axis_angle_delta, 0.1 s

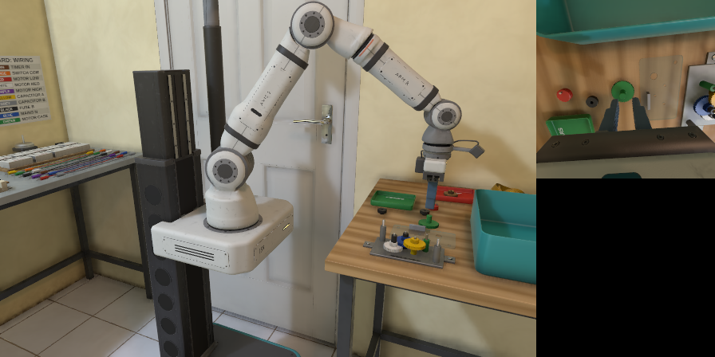R 552 170 887, -1 -1 -100, 1 -100 1, 22. Base. Camera 593 -821 1236, -44 85 -29, 89 45 -2

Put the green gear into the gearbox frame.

position: 0.1 0.6 -0.9; rotation: 0.99 -0.14 0.01 0.3
base: 0.0 0.0 0.0
